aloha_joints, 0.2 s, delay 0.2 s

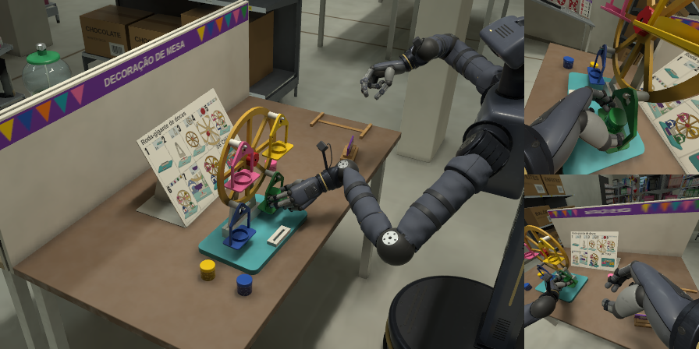R joints 97 46 -70 133 64 -68 109, 444 -9 314, 9 68 -73, 99 -2 10, 20, tips 15 29 124, 24 64 126, 6 64 125, -10 40 66, -21 39 59. L joints 34 51 -46 115 -6 -90 152, 601 345 88, 86 -6 -51, -6 -100 2, 52, tips 15 -13 124, 24 -81 125, 6 -79 125, -10 -41 65, -22 -40 59. Torso joints 574. Base. Camera 2 1584 1049, 39 -75 -54, -89 -47 0
[0.589, 0.893, -0.805, 2.013, -0.103, -1.567, 2.645, 0.54, 0.015, -0.013, 0.124, 0.024, -0.081, 0.125, 0.006, -0.079, 0.125, -0.010, -0.041, 0.065, -0.022, -0.040, 0.059, 1.698, 0.803, -1.224, 2.327, 1.126, -1.186, 1.898, 0.20, 0.015, 0.029, 0.124, 0.024, 0.064, 0.126, 0.006, 0.064, 0.125, -0.010, 0.040, 0.066, -0.021, 0.039, 0.059, 0.574, 0.000, 0.000, 0.000]

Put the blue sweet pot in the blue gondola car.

[0.561, 0.924, -0.790, 2.073, -0.098, -1.595, 2.653, 0.53, 0.015, -0.013, 0.125, 0.023, -0.080, 0.125, 0.006, -0.079, 0.125, -0.010, -0.040, 0.065, -0.022, -0.039, 0.060, 1.698, 0.803, -1.223, 2.328, 1.126, -1.187, 1.899, 0.21, 0.015, 0.029, 0.125, 0.024, 0.065, 0.126, 0.006, 0.064, 0.125, -0.010, 0.040, 0.066, -0.021, 0.039, 0.059, 0.574, 0.000, 0.000, 0.000]
